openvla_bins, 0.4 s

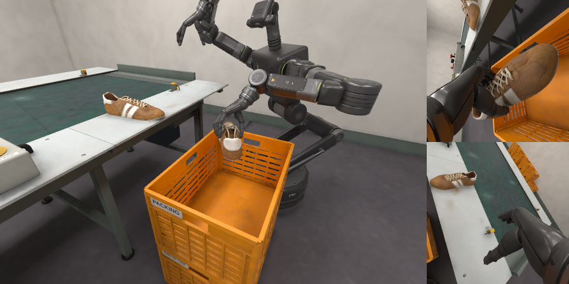R -107 -491 965, 0 86 50, -98 10 -17, 96, tips 15 -12 123, 21 106 124, 4 106 125, -13 107 122, -28 104 102. L 63 -28 743, -1 100 7, 100 1 -2, 68, tips 15 -5 124, 20 -88 125, 4 -87 126, -13 -84 122, -28 -83 109. Camera 1113, 0 -86 -51

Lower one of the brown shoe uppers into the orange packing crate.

128 128 128 128 128 128 255 128 128 128 128 128 128 128 128 128 128 128 128 128 128 128 134 193 142 127 78 98 142 128 128 128 128 128 128 128 128 128 128 128 128 128 128 128
